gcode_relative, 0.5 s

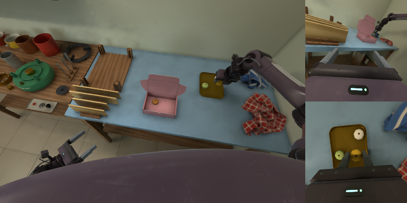R 587 -470 66, 34 -9 -94, -28 -96 0, 39. L 320 288 52, 65 -76 -7, -72 -64 26, 110. Base. Camera 120 -7 719, 49 -5 -87, -11 -99 0

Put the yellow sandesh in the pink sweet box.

T1 G91 G1 X-12.3 Y10.8 Z3.6 A0.0 B0.0 C0.0 S34.0
